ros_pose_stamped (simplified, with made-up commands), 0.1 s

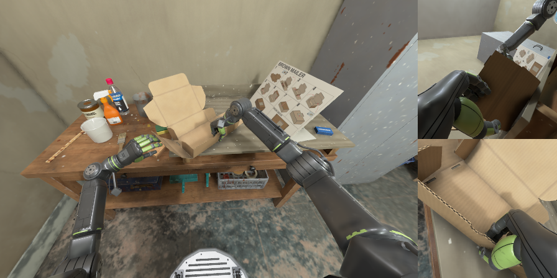R 604 -71 97, -6 -8 -100, 69 72 -10, 0, tips 16 37 123, 20 50 123, 5 49 123, -12 47 120, -27 50 110. L 510 206 138, 64 -67 -38, 6 53 -85, 52, tips 15 -15 124, 21 -79 125, 4 -85 125, -13 -80 121, -28 -82 109. Base. Head -2 44. Camera 99 -3 581, 72 -3 -69, -4 -100 0
right_pose: {position: {x: 0.6038, y: -0.0712, z: 0.0969}, orientation: {x: -0.371, y: -0.927, z: 0.047, w: 0.014}}
right_gripper: {position: 0.0000}
right_thumb: {thumb_x: 0.0156, thumb_y: 0.0371, thumb_z: 0.1228}
right_index: {index_x: 0.0198, index_y: 0.0498, index_z: 0.1235}
right_middle: {middle_x: 0.0048, middle_y: 0.0495, middle_z: 0.1228}
right_ring: {ring_x: -0.0120, ring_y: 0.0472, ring_z: 0.1199}
right_little: {little_x: -0.0273, little_y: 0.0504, little_z: 0.1096}
left_pose: {position: {x: 0.5098, y: 0.2061, z: 0.1377}, orientation: {x: -0.141, y: 0.818, z: -0.463, w: 0.312}}
left_gripper: {position: 0.0520}
left_thumb: {thumb_x: 0.0146, thumb_y: -0.0150, thumb_z: 0.1244}
left_index: {index_x: 0.0211, index_y: -0.0794, index_z: 0.1252}
left_middle: {middle_x: 0.0037, middle_y: -0.0846, middle_z: 0.1253}
left_ring: {ring_x: -0.0128, ring_y: -0.0798, ring_z: 0.1214}
left_little: {little_x: -0.0275, little_y: -0.0816, little_z: 0.1089}
base: {forward: 0.0000, left: 0.0000, turn_left: 0.000}
head: {pan: -0.041, tilt: 0.769}

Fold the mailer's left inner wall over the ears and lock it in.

right_pose: {position: {x: 0.6007, y: -0.0728, z: 0.0769}, orientation: {x: -0.371, y: -0.927, z: 0.056, w: 0.021}}
right_thumb: {thumb_x: 0.0188, thumb_y: 0.0670, thumb_z: 0.1088}
right_index: {index_x: 0.0196, index_y: 0.0354, index_z: 0.1164}
right_middle: {middle_x: 0.0049, middle_y: 0.0441, middle_z: 0.1202}
right_ring: {ring_x: -0.0117, ring_y: 0.0457, ring_z: 0.1193}
right_little: {little_x: -0.0272, little_y: 0.0504, little_z: 0.1096}
left_pose: {position: {x: 0.5260, y: 0.2020, z: 0.1462}, orientation: {x: -0.117, y: 0.820, z: -0.454, w: 0.329}}
left_gripper: {position: 0.0678}
left_thumb: {thumb_x: 0.0146, thumb_y: -0.0055, thumb_z: 0.1244}
left_index: {index_x: 0.0211, index_y: -0.0879, index_z: 0.1252}
left_middle: {middle_x: 0.0037, middle_y: -0.0930, middle_z: 0.1253}
left_ring: {ring_x: -0.0128, ring_y: -0.0887, ring_z: 0.1214}
left_little: {little_x: -0.0270, little_y: -0.0886, little_z: 0.1094}
